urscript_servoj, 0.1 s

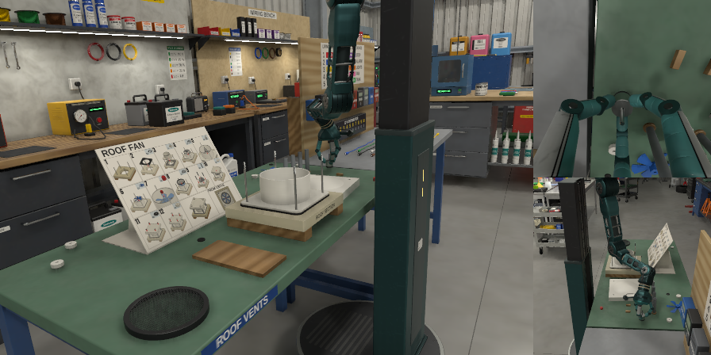R joints 44 6 80 -38 -70 -109, 301 -299 844, 1 -1 -100, 30 96 0, 25, tips 0 -20 151, 18 10 151, -19 11 151. Torso joints 825. Base. Camera -502 1217 1233, 59 -77 -26, -80 -59 -6
servoj([0.7625, 0.1133, 1.4011, -0.6578, -1.2286, -1.8943])
rq_move(212)
set_thumb([0.000, -0.020, 0.151])
set_index([0.018, 0.010, 0.151])
set_middle([-0.019, 0.011, 0.151])
set_torso([0.825])
set_base([0.000, 0.000, 0.0000])

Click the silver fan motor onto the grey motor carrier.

servoj([0.7307, 0.0880, 1.5715, -0.6314, -1.3435, -1.9878])
rq_move(237)
set_thumb([0.000, 0.001, 0.139])
set_index([-0.011, -0.007, 0.132])
set_middle([0.010, -0.005, 0.132])
set_base([0.000, 0.000, -0.0001])
